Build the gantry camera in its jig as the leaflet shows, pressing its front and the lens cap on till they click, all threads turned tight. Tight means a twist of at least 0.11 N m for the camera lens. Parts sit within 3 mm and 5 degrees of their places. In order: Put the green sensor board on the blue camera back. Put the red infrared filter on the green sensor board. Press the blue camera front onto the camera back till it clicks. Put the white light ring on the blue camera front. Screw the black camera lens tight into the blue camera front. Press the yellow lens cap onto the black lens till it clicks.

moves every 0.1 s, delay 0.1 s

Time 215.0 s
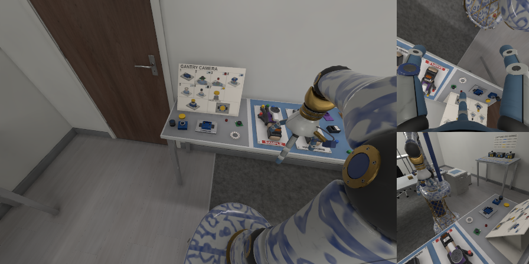C549 R578610334500600500401500514142t500418647i571541647m429541647e544529262

hold
B503502500
B510506500
B519512500
B528518500
B535522500
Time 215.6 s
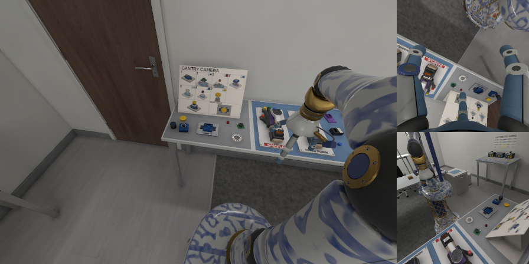C549 R578610334500600500401500514142t500418647i571541647m429541647e544529263

B539525500
B540526500
B538525500
B535522500
B529518499
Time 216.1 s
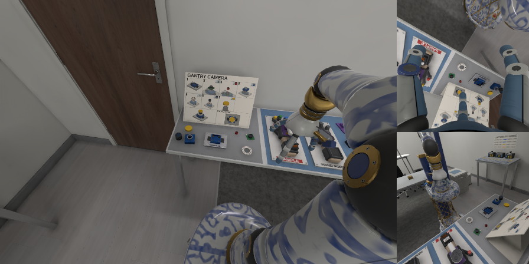C549 R578610334500600500401500514142t500418647i571541647m429541647e544529262

B521513499
B512508500
hold
hold
hold
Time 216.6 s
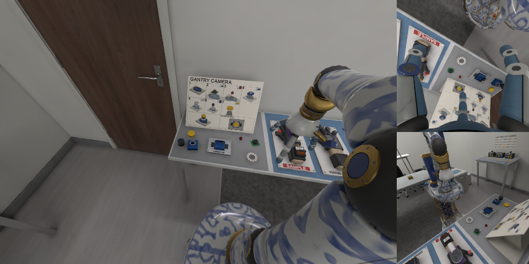C549 R578610334500600500401500514142t500418647i571541647m429541647e544529262

hold
hold
hold
R500503505t500502500i498499500m502499500
R500508511t500508500i493496500m507496500
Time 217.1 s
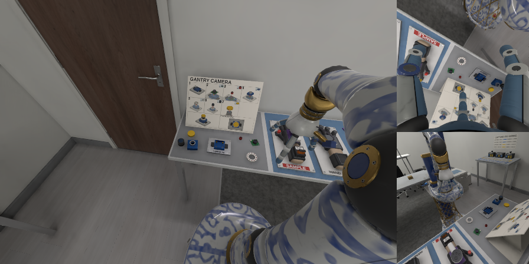C549 R578611334500600500401500514142t500418647i571541647m429541647e544529262

R501515520t500512500i490494500m510494500
R502521527t500511500i491495500m509495500
R502524532t500508500i491495500m509495500
R502525533501499500500t500506500i491495500m509495500
R502525534t500505500i491495500m509495500
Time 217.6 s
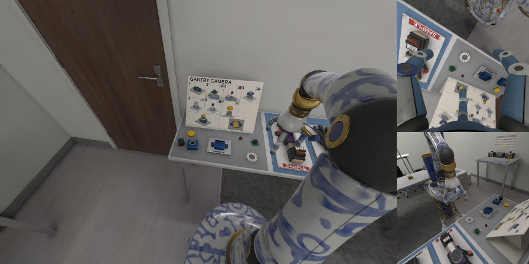C549 R579623350499600499401500514115t500433647i556533647m444533647e549532279

R502525534t500505500i491495500m509495500
R502525534t500507500i491495500m509495500
R502525534t500507500i491495500m509495500
R502526534t500508500i490494500m510494500
R502527533501499499500t500508500i490494500m510494500
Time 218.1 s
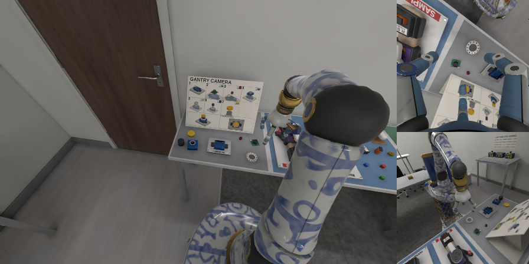C549 R580637369499600499401500514089t500443647i543525647m457525647e555542298

R501530530t500508500i490494500m510494500
R501532525t500508500i490494500m510494500
R502532516501500500500t500508500i489494500m511494500
R501530509t500512500i489494500m511494500
R500522504t500512499i495497499m505497499
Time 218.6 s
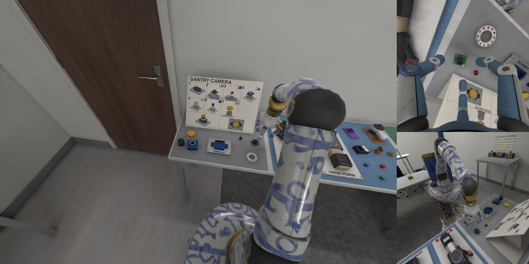C549 R580654380500600500401500513057t500456647i528517647m472517647e558553312

R500513501t500513499i495497499m505497499
R501506500t500513500i496498500m504498500
Rt500504499i493496498m508496498
Rt500518493i473484486m527484486
Rt500503500i500499500m500499500
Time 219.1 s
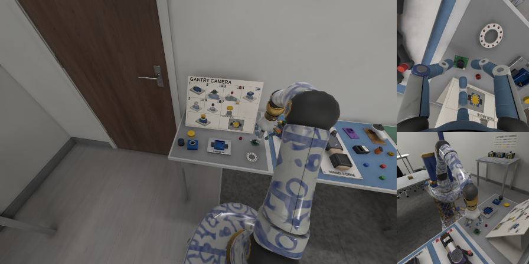C549 R581658381500600500401500513036t500471646i521512646m479512646e558554313

Rt500512496i488493494m511493494
Rt500495504i514508507m486508507
hold
hold
R499505503
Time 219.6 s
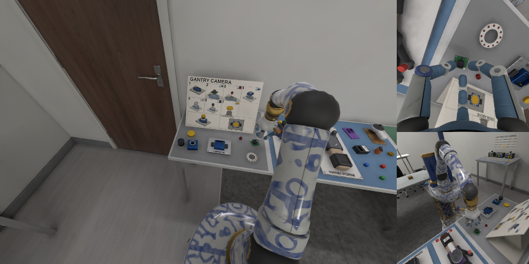C549 R581658381500600500401500513030t500476646i520511646m480511646e558554313

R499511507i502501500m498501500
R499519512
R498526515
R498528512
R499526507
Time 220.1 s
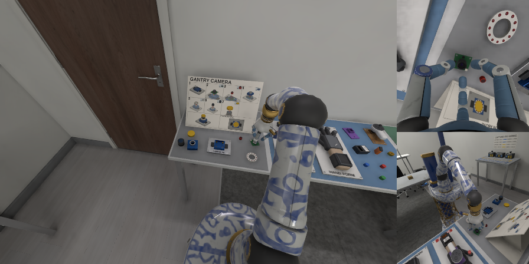C549 R580670386500600500401500513036t500474647i523513647m477513647e560563320

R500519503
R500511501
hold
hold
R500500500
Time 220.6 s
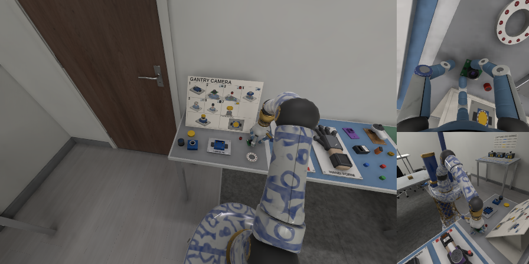C549 R580675387500600500401500513036t500474647i523513647m477513647e560566322

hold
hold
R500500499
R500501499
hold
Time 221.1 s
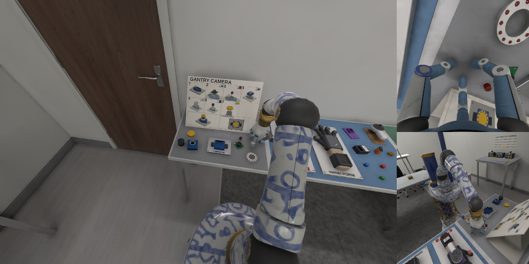C549 R580676387500600500401500513036t500474647i523513647m477513647e560566322

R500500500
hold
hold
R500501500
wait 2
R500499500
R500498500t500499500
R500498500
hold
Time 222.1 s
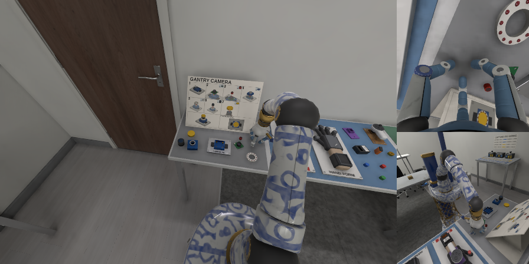C549 R580675387500600500401500513036t500474647i523513646m477513647e560566322

hold
R500492500
R500485500
R500483500
R500484500
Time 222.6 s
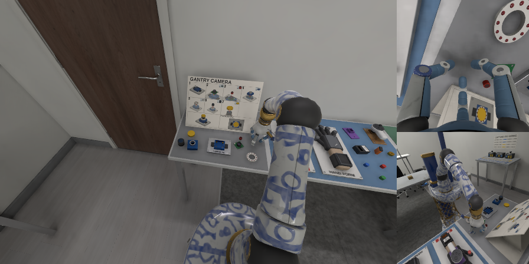C549 R580671387500600500401500513036t500474647i523513646m477513647e560564321

R500490500
hold
hold
hold
hold
R493500498500497500500
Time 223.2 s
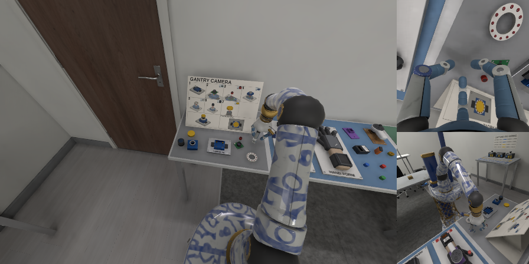C549 R580668387500600500401500513036t500474647i523513646m477513647e560563320

R485500497500494500500
R473499494500491500500
R465499493500488500500e482489496
R462499492500487500500
R464499493500487500500
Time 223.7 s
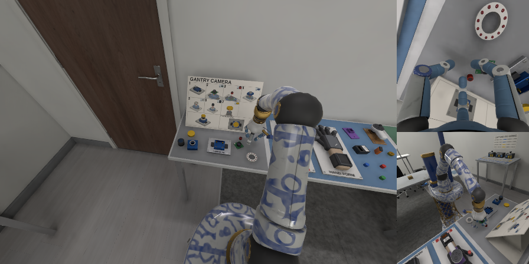C549 R567668385500600500400500497036t500474647i523513646m477513647e553558318

R474499494499490500500
R484499496499494500500
R492500498
hold
hold
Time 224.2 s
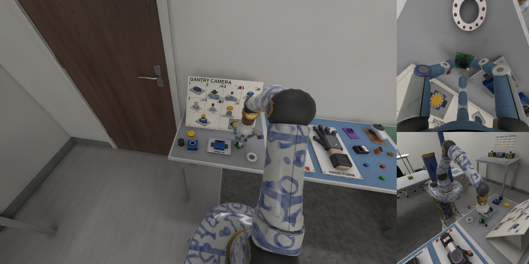C549 R556667382500600500401500484036t500474647i523513646m477513647e549556317

hold
hold
R500504501
R499510501
R499514501
R499516500
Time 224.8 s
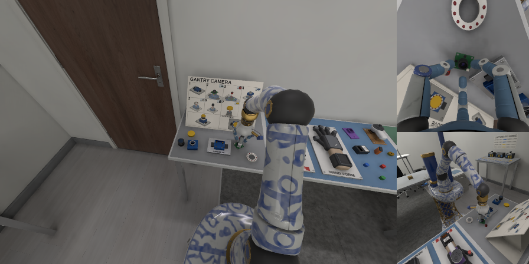C549 R556670382500600500401500484036t500474647i523513646m477513647e550558318

R500513500
R500509500
R500504500
hold
hold
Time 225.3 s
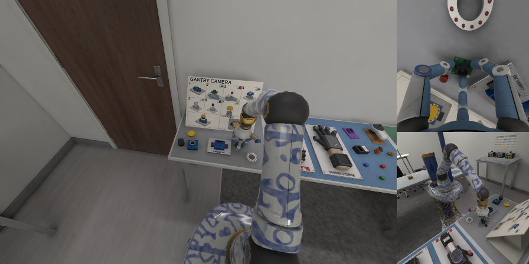C549 R556676383500600500401500484036t500474647i523513646m478513646e550560320

R500499500
R500497500m500501500
hold
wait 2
Rt500505500i496498500m504497500
hold
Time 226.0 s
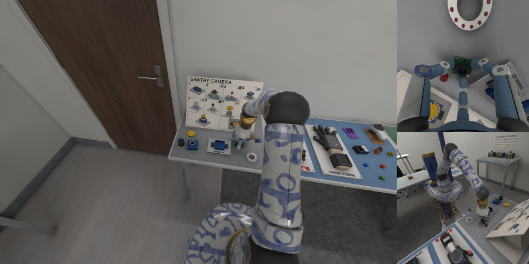C549 R556675383500600500401500484036t500474647i523513646m478513646e550560320

Rt500505500i496498500
Rt500505500i496498500m504498500
Rt500505500i496498500m504498500
Rt500505500i496498500m504498500
Rt500501500i496498500m502499500
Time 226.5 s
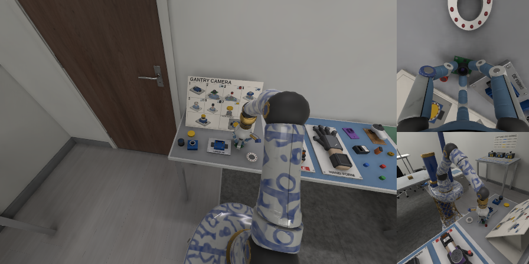C549 R556675383500600500401500484023t500481647i517510647m483510647e550560320

Rt500502499i498499499m502498499
Rt500505498i494497497m506496497
Rt500509496i491495495m510494495
R500497500t500507497i493496496m508495496
R499492500
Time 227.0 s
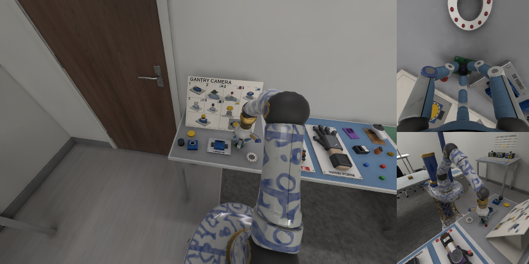C549 R556674383500600500401500484020t500483647i515509646m484509647e550560319

R498487499500507501500
R495485499500518501500
R492484499500529500500
R488484498500539500500t500507497i492495497m509495496
R484487498500545500500t500508496i491495496m510494495
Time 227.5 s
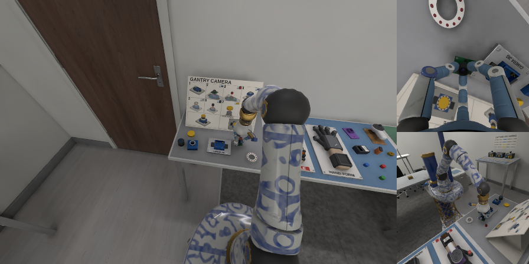C549 R552666382500600500403499526020t500483647i515509646m484509647e545555316

R482490498500547500500t500509496i490494495m511493494
R480492498500547500500
R479494498499546500500
R479496498499546500500e474500497
R479497498500547500500e474501496
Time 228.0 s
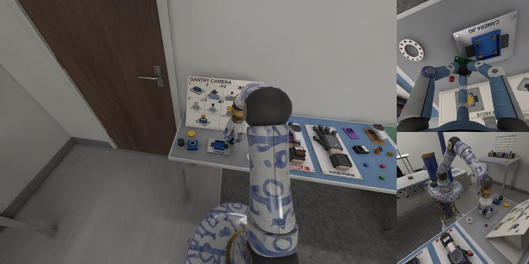C549 R542662381500600500452500588019t500483646i515509646m484509646e535553314

R479497497500546500500e476501495
R479498497500546500500
R480502498500539500500
R482506498500528500500
R487508499500517500500
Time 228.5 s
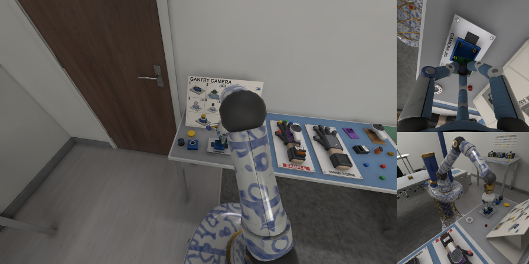C549 R529662380500600500534500594019t500483646i515509646m484509646e520554312

R494510499500507500500
R499508500t500507497i492495496m509495496
R500503500t500506498i493496497m508496497
hold
hold
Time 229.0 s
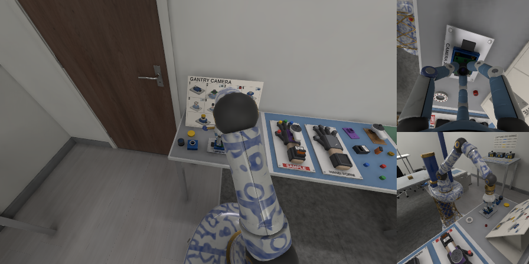C549 R527666379501600500540500592020t500483647i516509646m484510647e518556313

Rm508495496
hold
hold
R499500500500501501500
R498500500500503501500
R498501500
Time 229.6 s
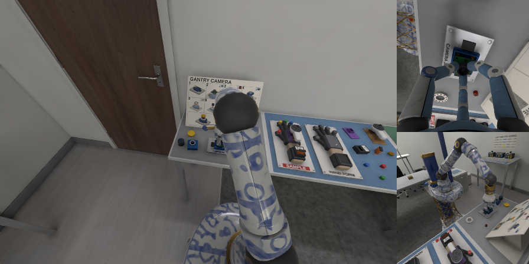C549 R527666379500600500541500591020t500483647i516509646m484510647e519556313

hold
R499501500
R500503500
R500504500
R500504500
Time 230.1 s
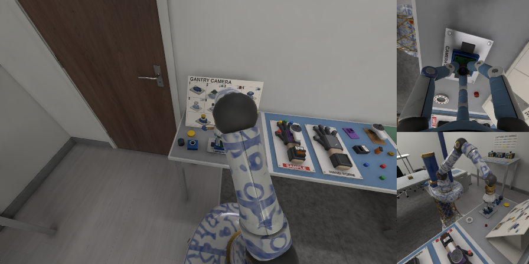C549 R527667379500600500542500591020t500483647i516509646m484510647e518557314

R500504500
R501504500
R501503500
hold
hold
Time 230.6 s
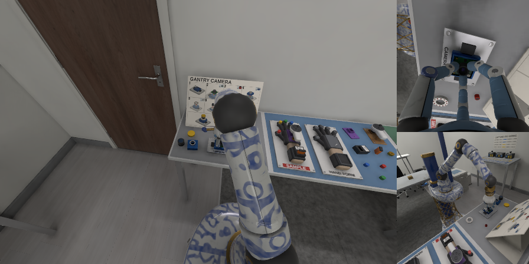C549 R527669379500600500542500591020t500483647i516509646m484510646e518557314

Rt500505498i495497498m505496498
R500499500t500502499i498499499m502499499
R500498500t500499500i501500500m499500500
R500498500t500498500i501501500m499501500
R500498500t500498500i502501500m499501500
R500498500t500498500i502501500m498501500
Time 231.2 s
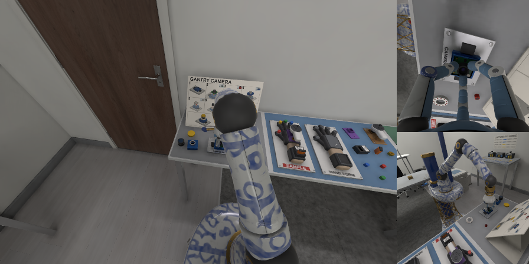C549 R527668379500600500542500591023t500481647i517510647m483511647e518557314

Rt500496500i503502500m497502500
Rt500496500i502501500m498501500
hold
Rm499500500
R500499500
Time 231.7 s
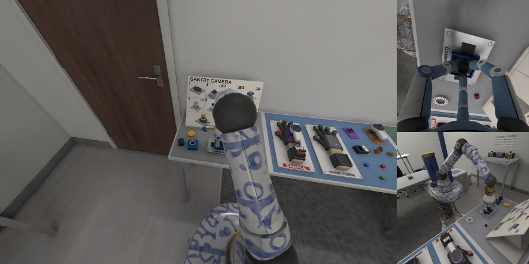C549 R527668379500600500542500591030t500477647i520511647m480512647e518557314

R500495500
R503489501
R511482505500495500500
R521478509500489500500
R535485516500484500500
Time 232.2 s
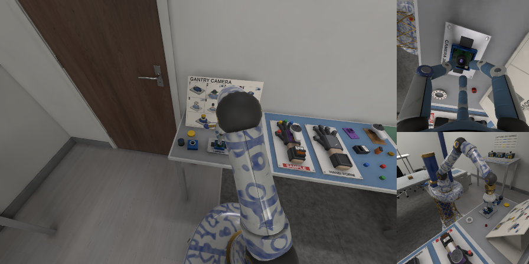C549 R530662381500600500537500593030t500476647i520511647m480512647e520555313

R546495521500480500500
R550502523500479500500
R549506522500480500500
R540511518501484500500
R528514513501490500500
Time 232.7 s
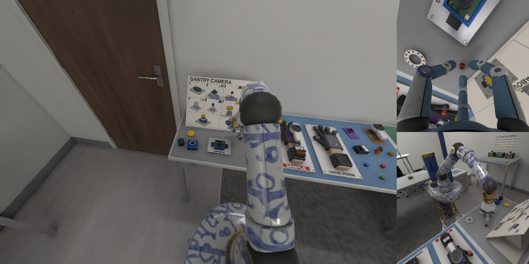C549 R555661392499600499502501600031t500477647i520511647m480512647e535561321

R514513506
R504511502501499499500
hold
R500501500500500500500
hold
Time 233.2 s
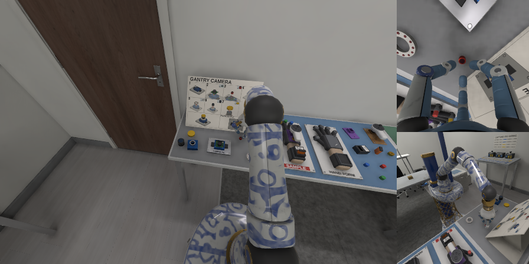C549 R560667395500600500495500600031t500476647i520511647m480512647e540566325

hold
hold
R498505498
R497510497e494502502
R498515497
R499518499
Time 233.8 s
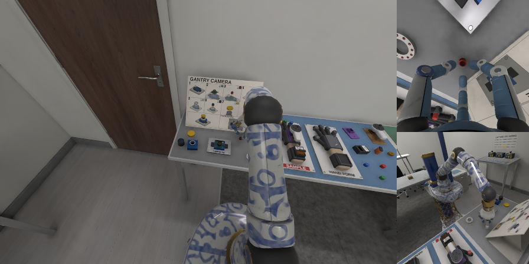C549 R560669394500600500495500600031t500477647i520511647m480512647e539567326

R500515500
R500509500
R499504499
hold
R500501500
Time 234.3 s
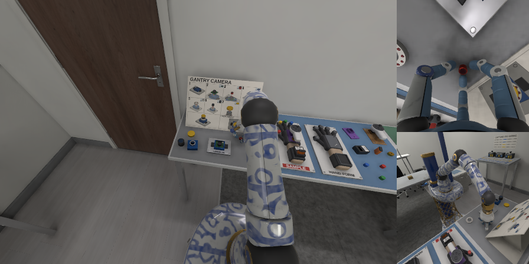C549 R560676394500600500495500600031t500477647i520511647m480512647e539570328

hold
R500500500m500499500
R500498500
R500496500t500500499
hold
hold
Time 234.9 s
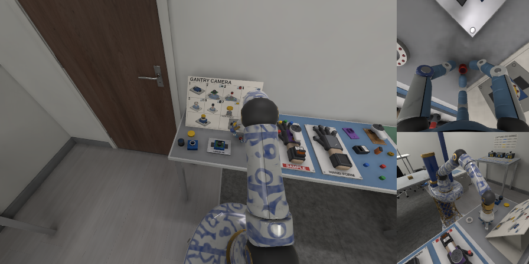C549 R560675394500600500495500600030t500477647i520511647m479511647e539570327

hold
Rt500500501
Rt500501501i497499500m503499500
Rt500504501i495497500m505498500
Rt500505500
Rt500506500i495497500m505497500
R500499500t500506500i495497500m505497500
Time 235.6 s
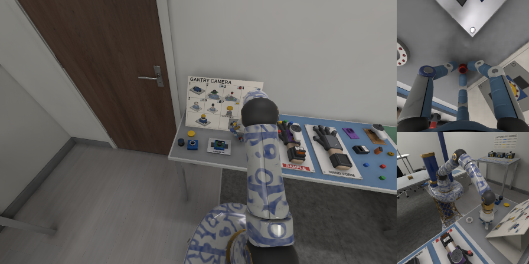C549 R560675394500600500495500600022t500480647i516509647m484510647e539570327

Rt500506500i495497500m505497500
Rt500506500i495497500m505497500
Rt500503498i496498498m504498498
Rt500506496i492495495m508495495
Rt500509494i488493492m512493492
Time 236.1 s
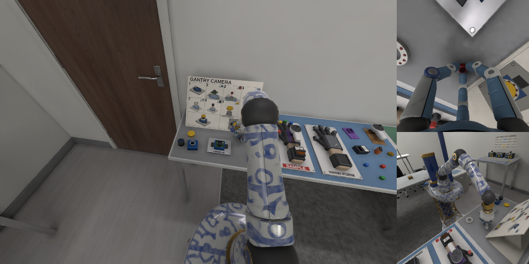C549 R560675394500600500495500600014t500485647i512507647m487508647e539570327

hold
R499495499
R496489498500499499500t500508496i489494494
R488483495500494499500
R478479491500488500500
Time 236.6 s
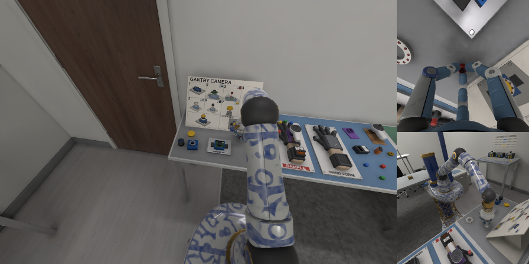C549 R557670393500600500491500600013t500485646i512507647m487507646e537566325

R466480485500483500500
R456482481500480500500
R453484479499478500500
R454487480499479500500
R462495484499485500500
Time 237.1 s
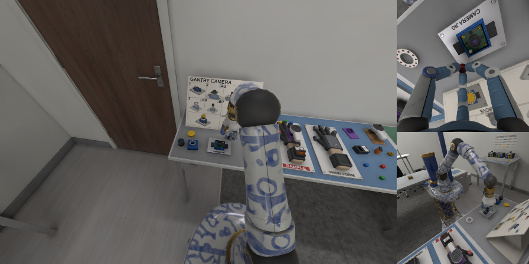C549 R537662384500600501459500591013t500485646i512507647m487507646e531556316

R472503488499491501500
R485508494500496501500
R495509498500499500500
R500506499
hold
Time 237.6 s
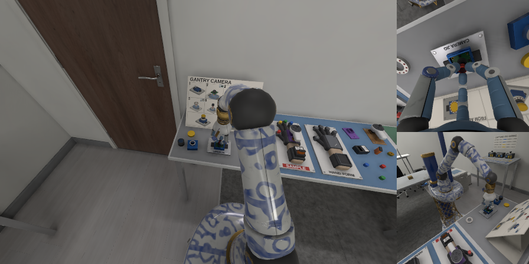C549 R527664380500600500448500585013t500485646i512507647m487507646e526553313

hold
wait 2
R500500500
R501501501
R501502501
R500503500
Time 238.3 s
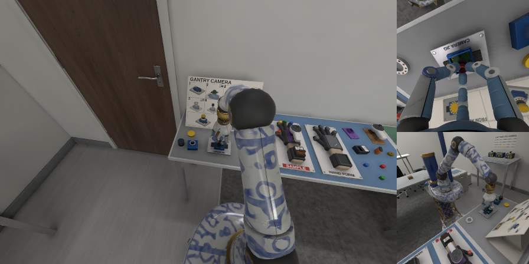C549 R527665380500600500448500586013t500485646i512507647m487507646e526554313

R500503499
R500502500
R500502500
R500503500
hold
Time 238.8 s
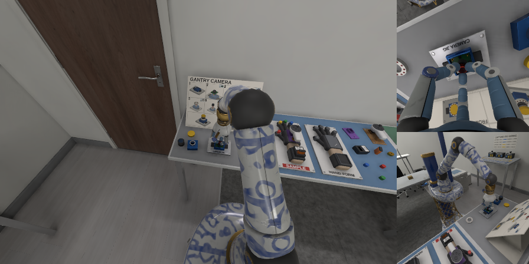C549 R527666380500600500448500586013t500485646i512507647m487507646e526554314

hold
R501501500
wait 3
Rt500504498i494497497m505497497
Rt500501500i499500500m501500500
Rt500499500i501500500m499500500
Rt500498500i501501500m499501500
Rt500498500i502501500m498501500
hold
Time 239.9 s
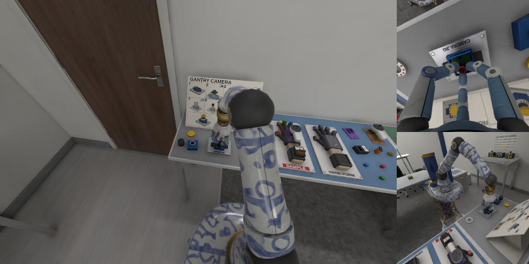C549 R527666380500600500448500586017t500483646i514508647m486508647e526554314

Rt500499500
Ri502501500
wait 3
R500492500t500505500i495497500m505497500
R500486500
R500490499i495497500
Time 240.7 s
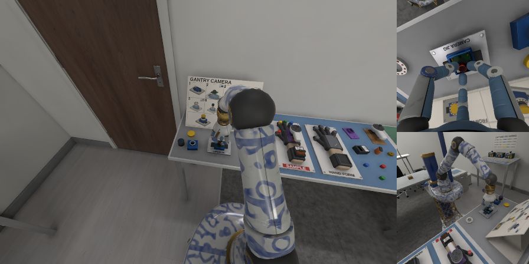C549 R527663380500600500448500586014t500485646i513507647m487507647e526553313

R500497499t500505500i494497499m505497499
Rt500505500i494497499m505497499
Rm505497500
R499502500t500505500i495498500m504498500
R499504500t500505500i496498500m504498500
